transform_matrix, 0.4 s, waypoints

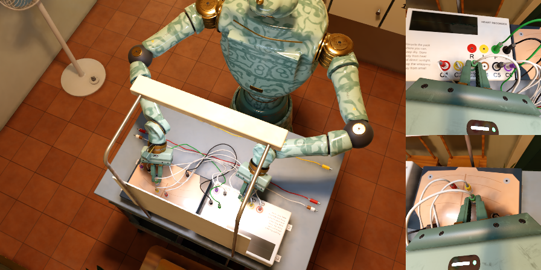R 687 -189 79, 65 19 -74, 31 -95 2, 12. L 624 137 99, 66 -9 -75, -17 -99 -3, 12. Base. Camera 989 226 1429, -36 -22 -91, -43 90 -5
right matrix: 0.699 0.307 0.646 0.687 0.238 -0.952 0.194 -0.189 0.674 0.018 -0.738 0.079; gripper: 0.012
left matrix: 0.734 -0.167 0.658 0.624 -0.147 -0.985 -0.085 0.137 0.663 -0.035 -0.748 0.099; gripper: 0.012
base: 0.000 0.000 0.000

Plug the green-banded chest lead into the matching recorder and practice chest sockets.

right matrix: 0.703 0.308 0.641 0.687 0.239 -0.951 0.195 -0.189 0.669 0.016 -0.743 0.065; gripper: 0.000
left matrix: 0.740 -0.169 0.651 0.625 -0.147 -0.985 -0.090 0.137 0.656 -0.029 -0.754 0.086; gripper: 0.000
